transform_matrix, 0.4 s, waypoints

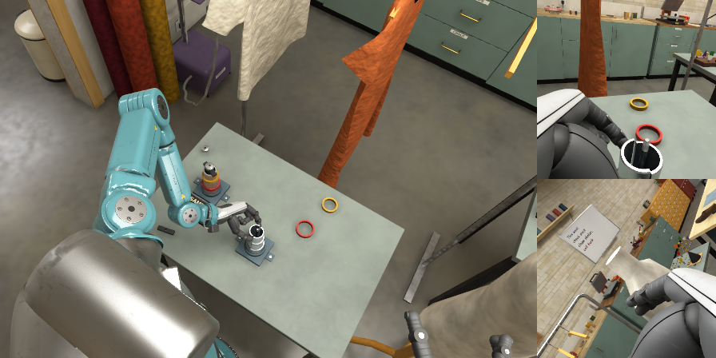R 427 -103 744, 46 89 0, 88 -46 -15, 96, tips 15 -12 123, 21 106 124, 4 106 125. L 317 314 126, 49 -55 -68, -75 -67 0, 20, tips 15 -23 124, 14 -71 125, 6 -45 63. Base. Camera 149 -106 1247, 20 45 -87, 96 -27 8
right matrix: 0.136 0.876 0.462 0.427 -0.073 -0.456 0.887 -0.103 0.988 -0.154 0.001 0.744; gripper: 0.096; thumb: 0.015 -0.012 0.123; index: 0.021 0.106 0.124; middle: 0.004 0.106 0.125
left matrix: 0.452 -0.745 0.490 0.317 -0.504 -0.667 -0.549 0.314 0.736 0.001 -0.677 0.126; gripper: 0.020; thumb: 0.015 -0.023 0.124; index: 0.014 -0.071 0.125; middle: 0.006 -0.045 0.063
base: 0.000 0.000 0.000

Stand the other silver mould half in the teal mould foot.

right matrix: 0.138 0.875 0.464 0.426 -0.073 -0.459 0.886 -0.103 0.988 -0.156 0.001 0.744
left matrix: 0.457 -0.738 0.496 0.318 -0.500 -0.675 -0.543 0.313 0.736 0.000 -0.677 0.120; gripper: 0.005; thumb: 0.017 -0.050 0.116; index: 0.019 -0.044 0.116; middle: 0.006 -0.045 0.062
